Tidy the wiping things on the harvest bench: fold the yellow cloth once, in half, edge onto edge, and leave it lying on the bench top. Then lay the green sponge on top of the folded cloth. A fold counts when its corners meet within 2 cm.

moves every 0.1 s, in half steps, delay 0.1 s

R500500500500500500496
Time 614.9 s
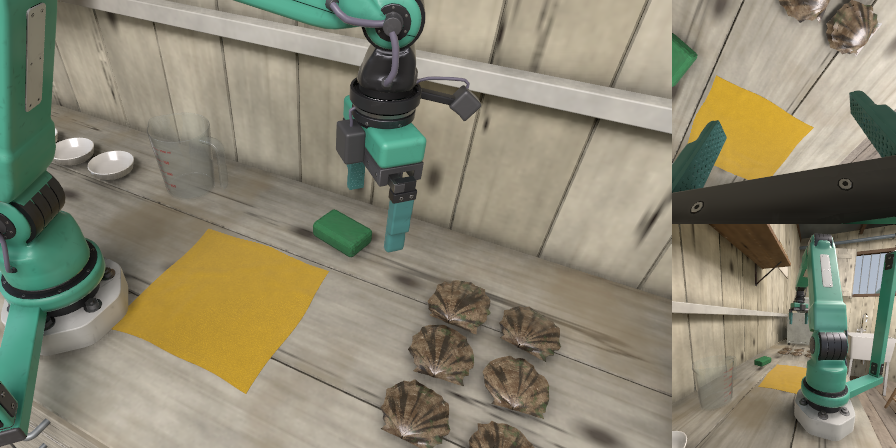C540 R516587355500600500533500406110

R487506505
R468516512501498502488
R437532523500498504500
R406548532502496508491
R379560541501494511500
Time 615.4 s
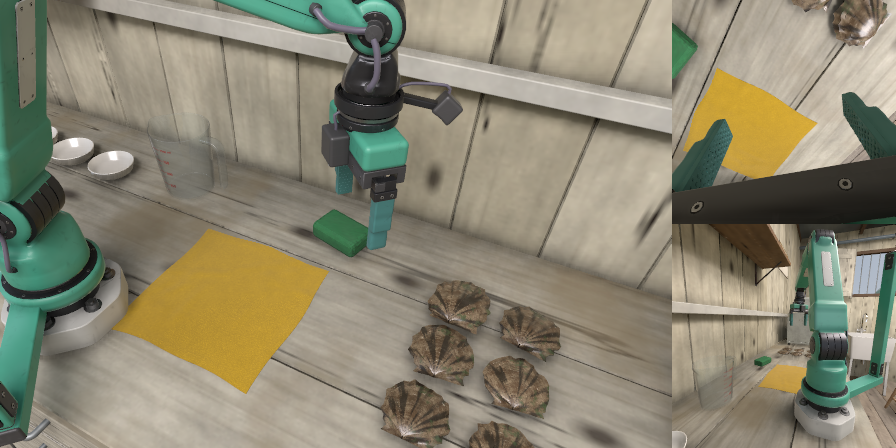C540 R508591358498600500534501406089

R361570548501494511491
R353574551500494513500
R351578551498494514491
R353580550500494518500
R356582548498494519491
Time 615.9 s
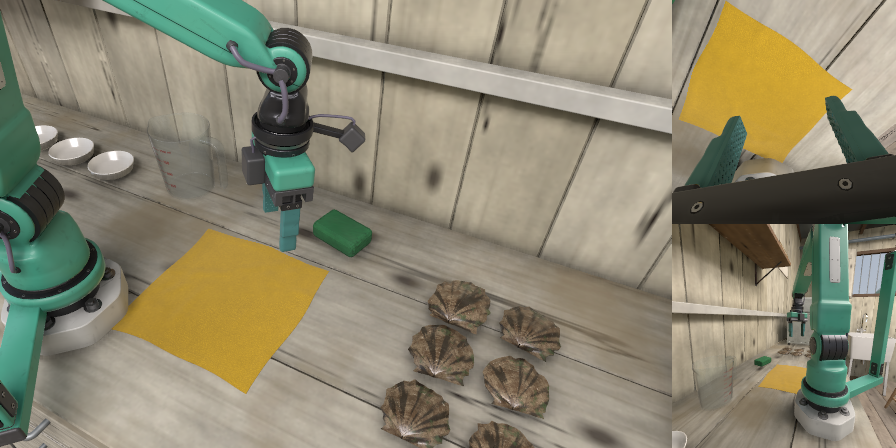C540 R483604367491600500537503407071

R362582545496494522500
R367584542495494525491
R370584541491494527500
R374586539489492528492
R381584535485492528500
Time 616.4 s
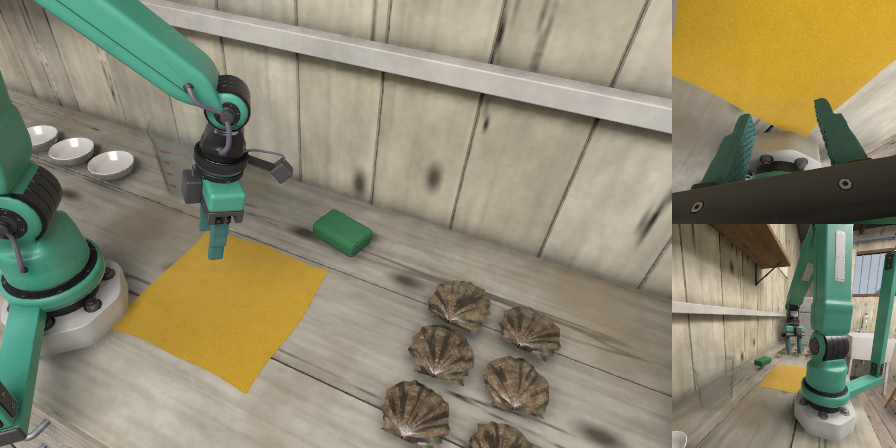C540 R453623378474596495541506409045

R390582531480494528497
R408570526480494523500
R428556521481494516500
R453538513488496511500
R476520505492498506500
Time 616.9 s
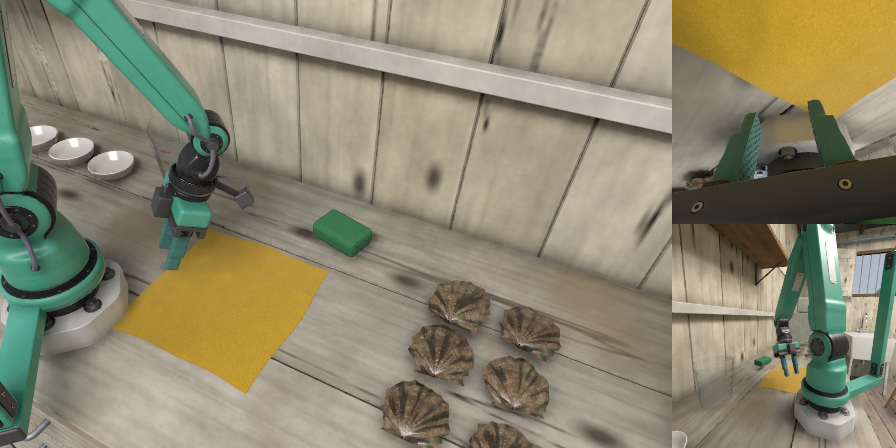C540 R436635383461590482544501410042

R491508500
hold
hold
R498516505500494500500
R496530513502488499500
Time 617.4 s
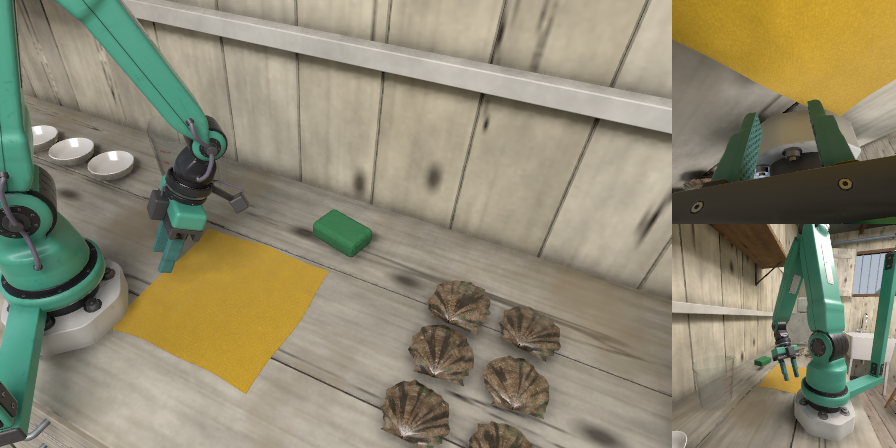C540 R434637384460589480545500411042

R490546521502482499500
R489554523502480499500
R489552519502484499500
R495544512500490500489
R501528502500498500500
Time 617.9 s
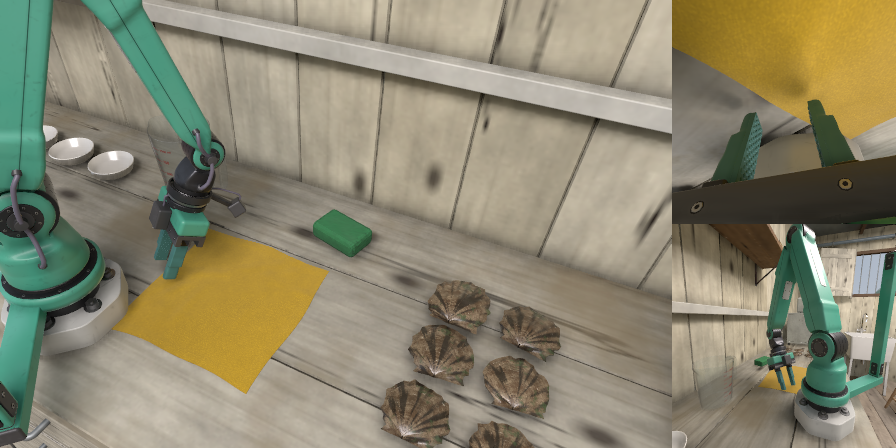C540 R432646387462589476554500416042

R506514495500506500479
R510504488502510499500
R511504486502512499490
R511504486502512499500
R509504487500512500495
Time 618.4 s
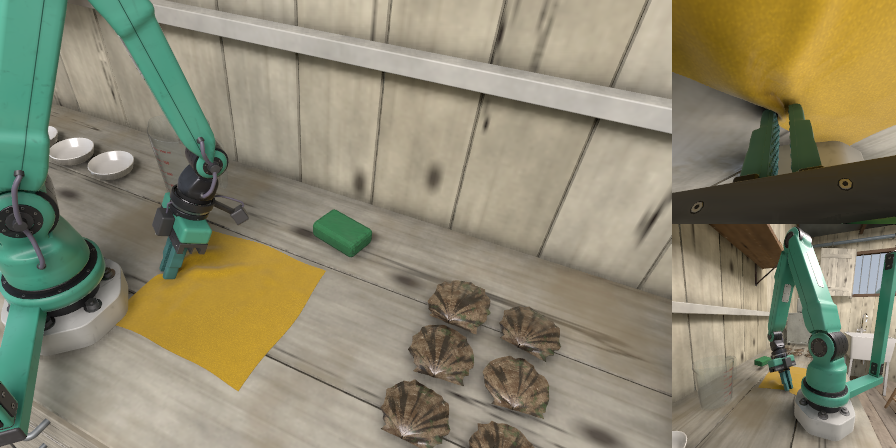C540 R433648386461589477551500414011

R508504485500512500495
R508504485500512500500
R505504488500510500500
hold
hold
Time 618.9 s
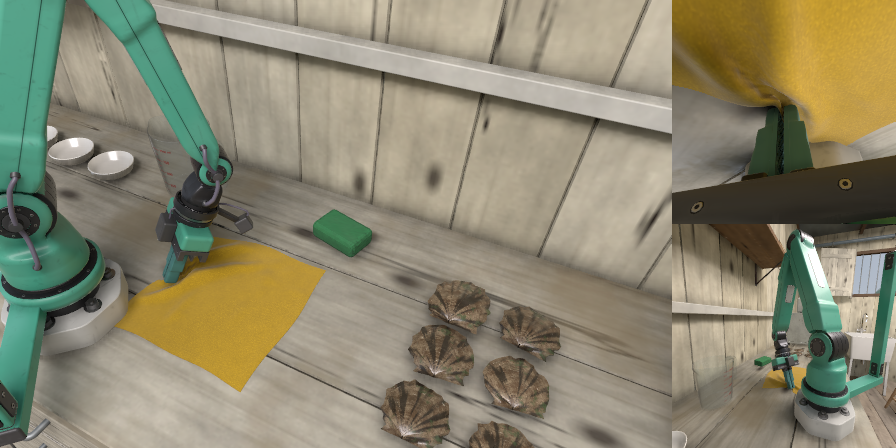C540 R435648383459589480544501410003

hold
R509484496507496496500
R521464489515490495500
R539436480523484488500
R555420472531476482500
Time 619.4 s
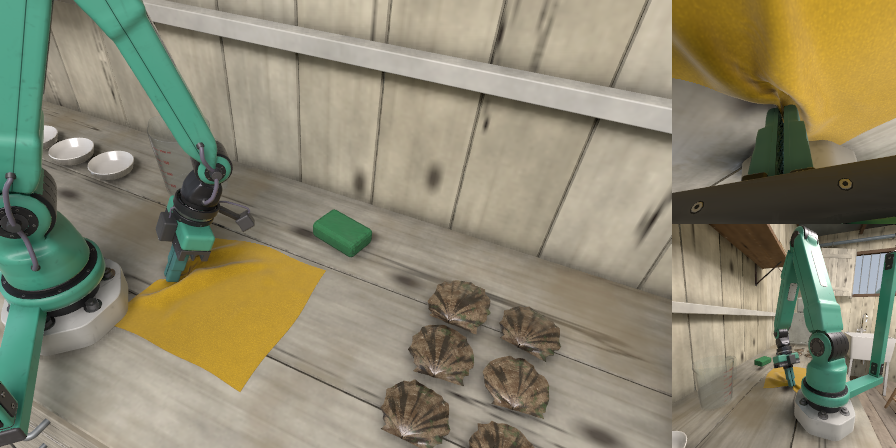C540 R437644382462591485548505412003

R570416465533468472500
R580424460533460463500
R589446455527454460500
R596472451521448458500
R601504451513446464500
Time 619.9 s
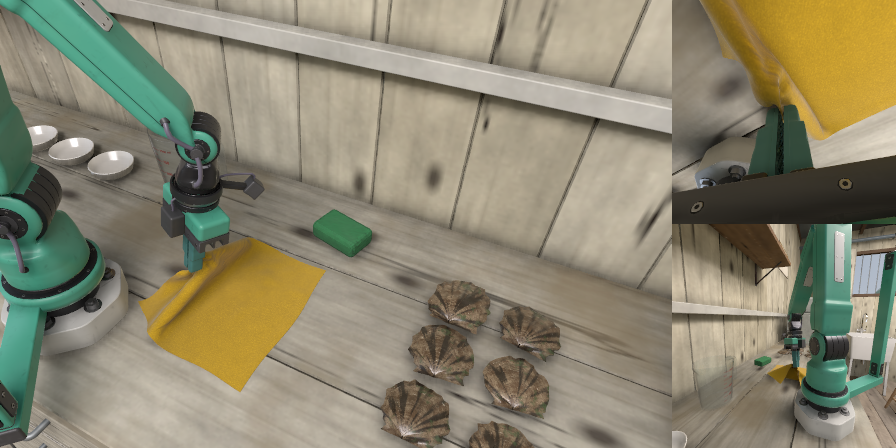C540 R451631374484599498568510427003

R599532452508446471500
R588558458504452482500
R573576463502460490500
R554578473500472496500
R537570484501482497523
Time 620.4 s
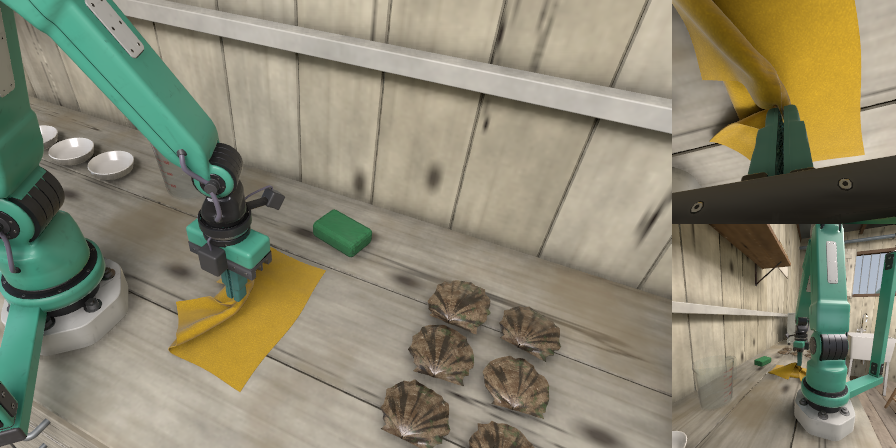C540 R469639365499600500589501454003

R518546491
hold
R502508499500498500500
hold
hold
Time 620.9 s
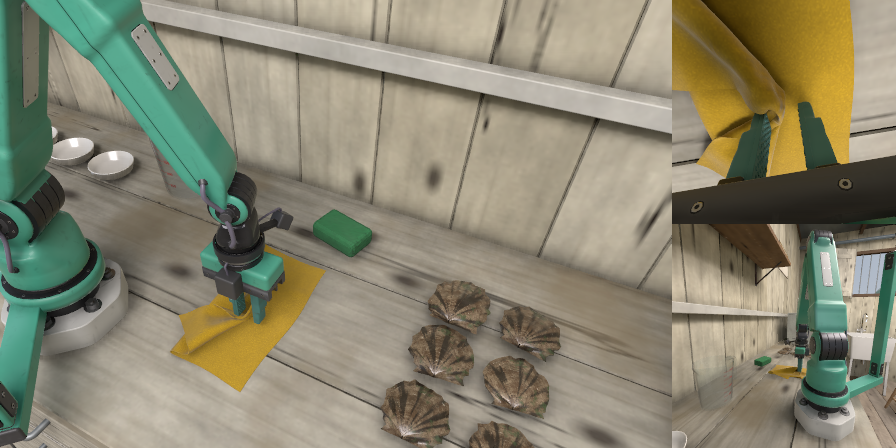C540 R472646364500600500591500459026

hold
R494480501500510500503
R484458499500524500505
R462440499499556503500
R436438498499588507507
R418454497496612515500
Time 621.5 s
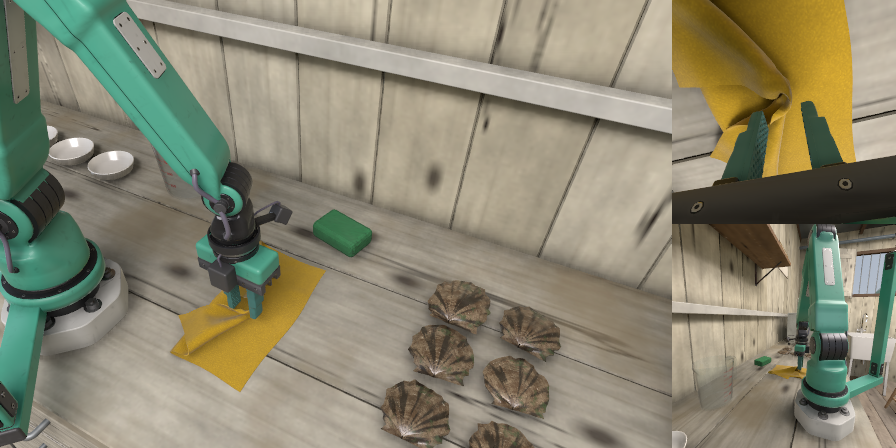C540 R470641364500600500586500449031

R409472497494624523500
R411492498489622532500
R416504498488614538503
R434510498486594534500
R450510498488570529500
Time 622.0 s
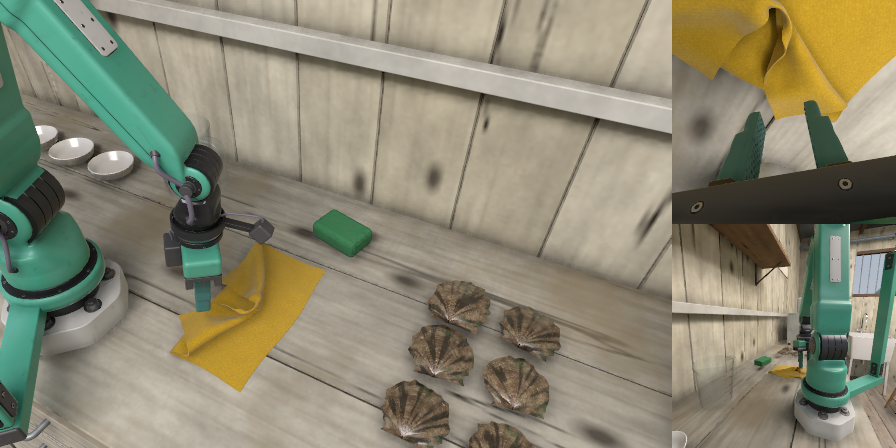C540 R453636363484599501524505403036

R469506500491542518500
hold
hold
hold
hold
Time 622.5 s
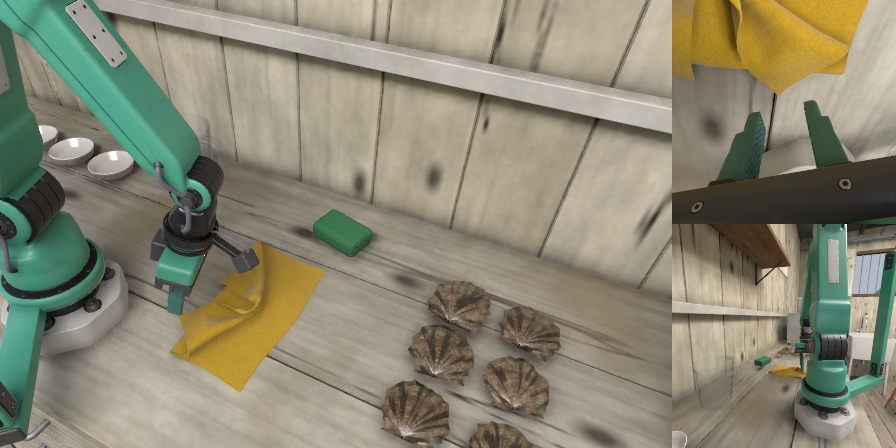C540 R447637363472596502492500400036

R504516504500496500500
R508530512499494498500
R510546520499490498500
R511554521500488496500
R508552516501488497500
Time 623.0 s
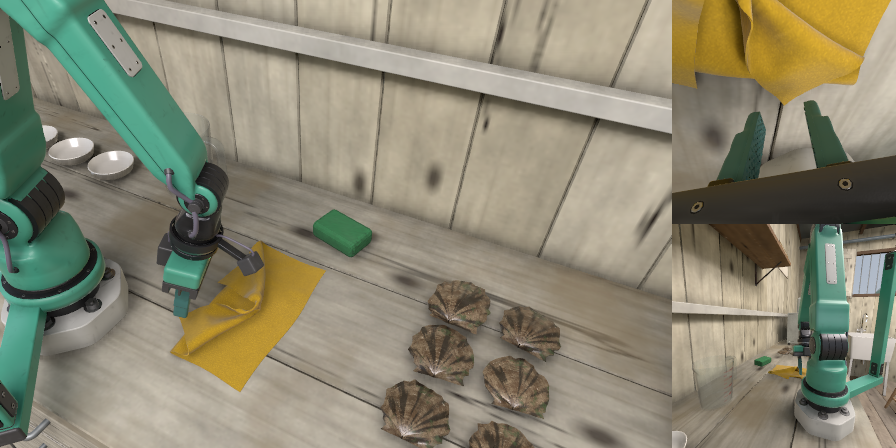C540 R448642365472596501495500400036

R504542509501492497491
R502526499500498500500
R501512493500504500483
R503504487500508500500
R502502486500508500491
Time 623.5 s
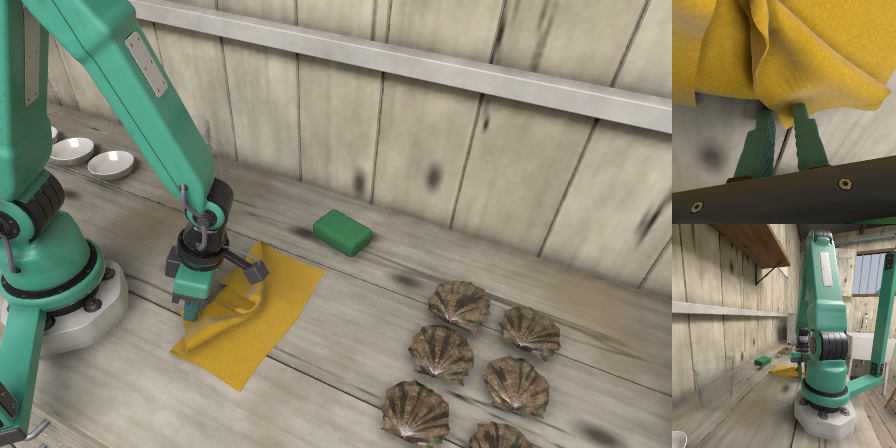C540 R449648366473596501498500400018

R502500486500508500500
R500500487500508500495
R500500487500508500500
R498500487500508500500
hold
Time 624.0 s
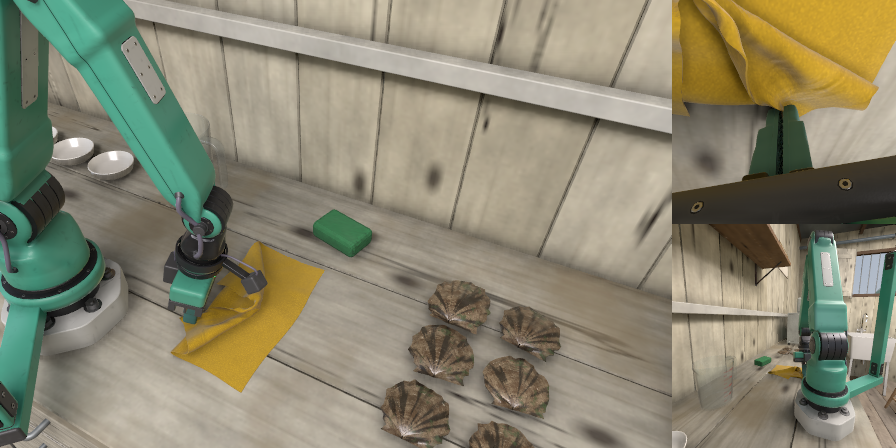C540 R449648363473596502492500400002

R500500496500504500500
hold
hold
hold
R505478493503488496500
R511456486507474492500
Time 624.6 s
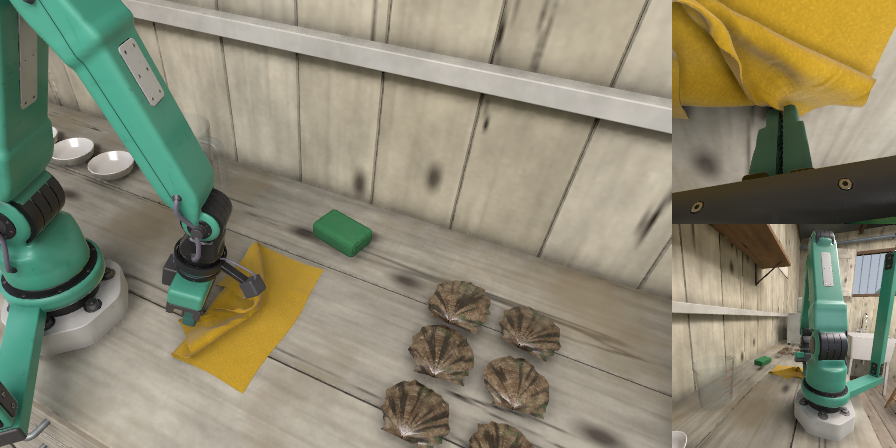C540 R449648362473596503490500400002

R523440470513450487500
R532438461518430482500
R539450453517416480500
R541464452515410477500
R541482452511406477500
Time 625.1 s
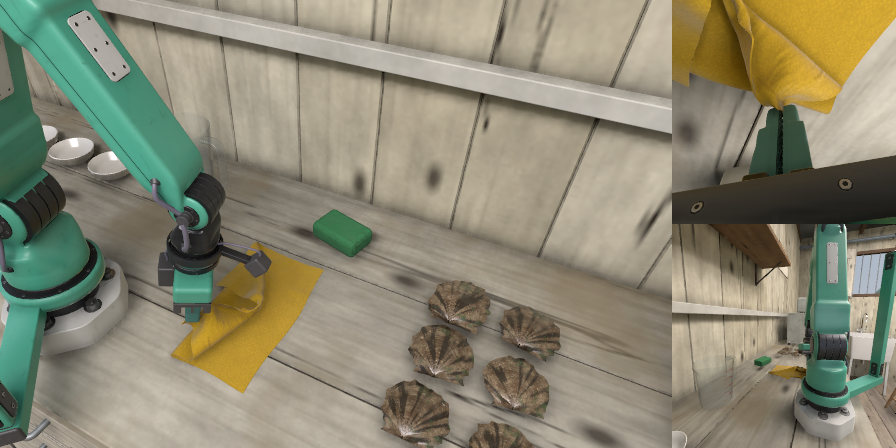C540 R453638356481598504524508403002

R543496452508406476500
R543514452504406478500
R541530452501410479500
R534544461499424485500
R526548471498444487500
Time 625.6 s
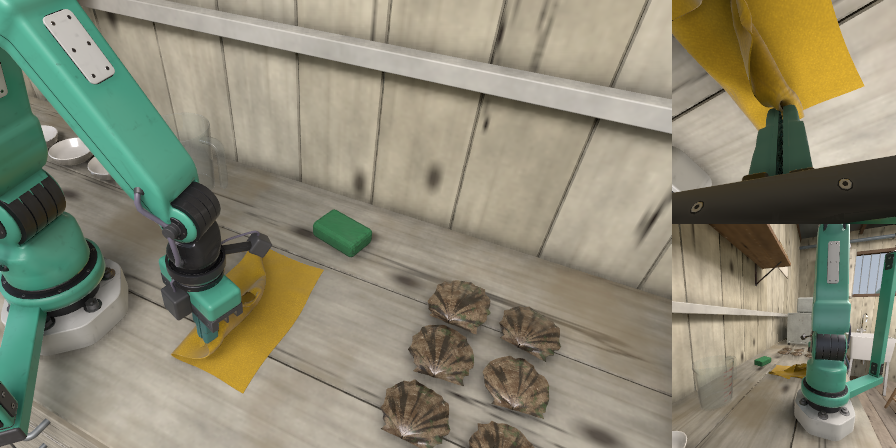C540 R461638346495600502578505437002

R514536484498466492500
R507520492
hold
hold
hold
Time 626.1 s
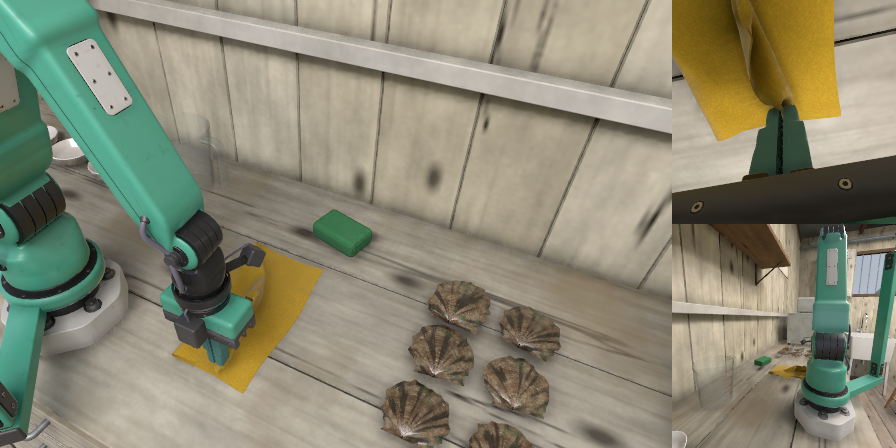C540 R465644342500600500591500459002

R514504493
R530510485
R541514479
R539516480500500500540
R527512487500500500540
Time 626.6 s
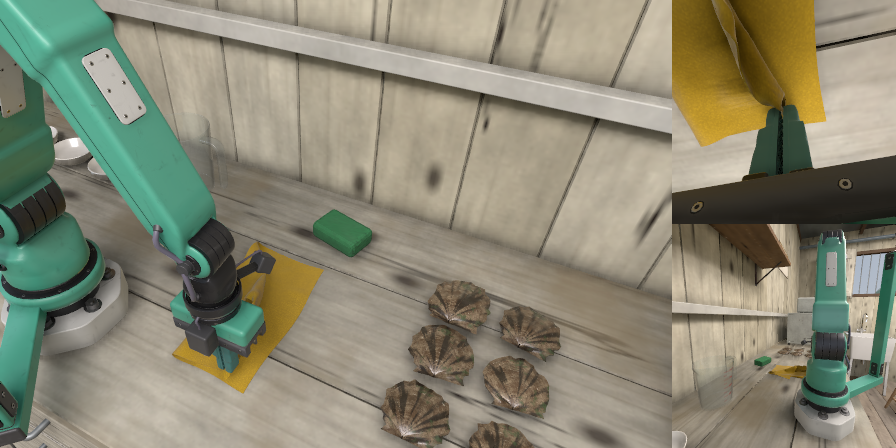C540 R469646340500600500591500459002

R514508493500500500540
R505504497500500500527
hold
hold
R504500498
R514504493
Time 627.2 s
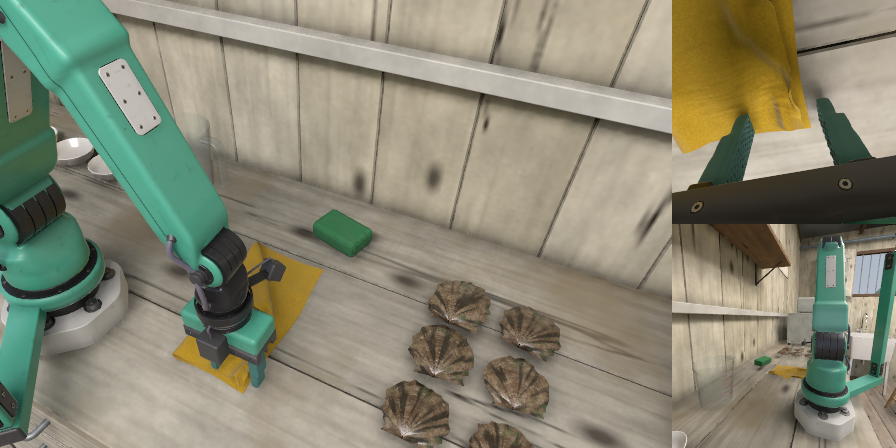C540 R472647339500600500591500459056

R531506486
R547502478
R554496475
R554492475
R549492477
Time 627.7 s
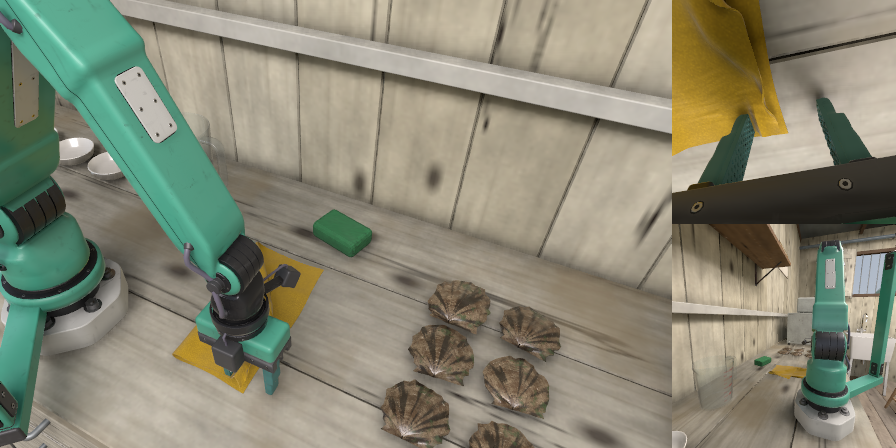C540 R478648336500600500591500459056

R535494485
hold
hold
hold
hold
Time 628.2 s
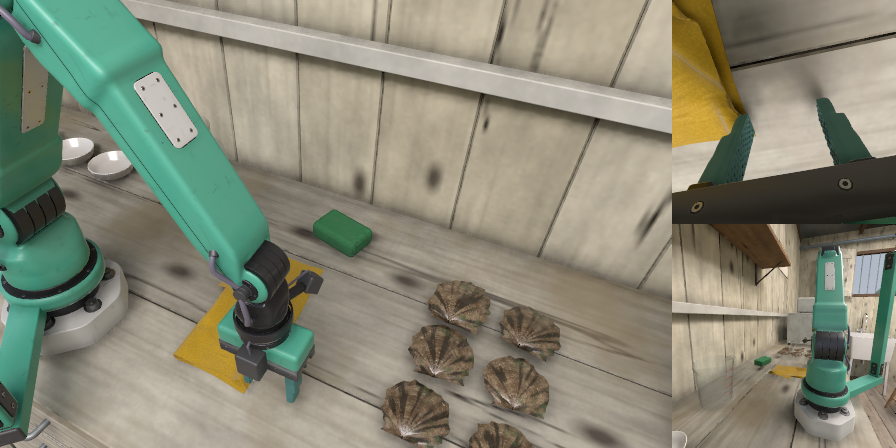C540 R484647333500600500591500459056

R496478509500508500500
R488458522500520500495
R476444550500544500500
R460446576500568500491
R451458594500586500500
